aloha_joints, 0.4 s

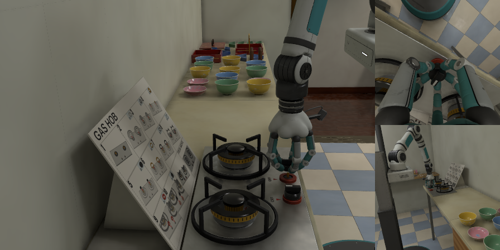R joints -45 44 114 1 22 -22, 381 328 54, -1 0 -100, 40 92 0, 30, tips 0 -24 145, 22 -8 145, 14 18 145, -14 18 145, -22 -8 145. Torso joints 840. Base. Camera 505 1265 521, 13 -93 -35, -99 -13 -4
[-0.790, 0.775, 1.995, 0.018, 0.376, -0.384, 0.19, 0.000, -0.024, 0.145, 0.022, -0.008, 0.145, 0.014, 0.018, 0.145, -0.014, 0.018, 0.145, -0.022, -0.008, 0.145, 0.840, 0.000, 0.000, 0.000]

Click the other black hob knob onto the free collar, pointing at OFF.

[-0.788, 0.799, 1.983, 0.018, 0.365, -0.387, 0.10, 0.000, -0.006, 0.136, -0.001, -0.005, 0.132, 0.000, 0.001, 0.133, 0.000, 0.000, 0.132, 0.003, -0.004, 0.131, 0.840, 0.000, 0.000, 0.000]
